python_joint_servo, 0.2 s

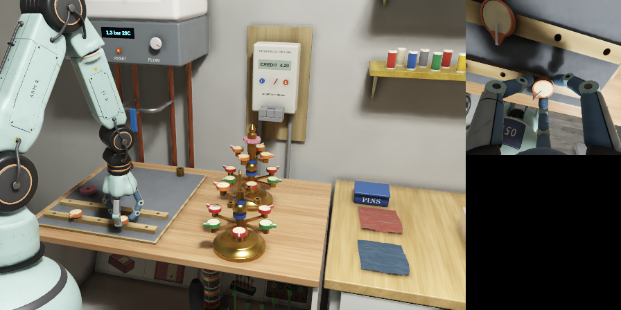R joints 18 19 138 22 16 67, 288 -87 37, 2 5 -100, -28 -96 -5, 38, tips 0 -27 146, 23 13 146, -23 14 146. Torso joints 252. Base. Camera -695 -660 676, 90 23 -38, 25 -97 0
arm.servo_j([0.309, 0.323, 2.409, 0.385, 0.275, 1.174])
arm.gripper.move(0.038)
arm.move_thumb(0.000, -0.027, 0.146)
arm.move_index(0.023, 0.013, 0.146)
arm.move_middle(-0.023, 0.014, 0.146)
torso.move(0.252)
base.move(0.000, 0.000, 0.000)

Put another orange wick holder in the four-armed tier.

arm.gripper.move(0.031)
arm.move_thumb(0.000, -0.023, 0.146)
arm.move_index(0.020, 0.011, 0.146)
arm.move_middle(-0.020, 0.012, 0.146)
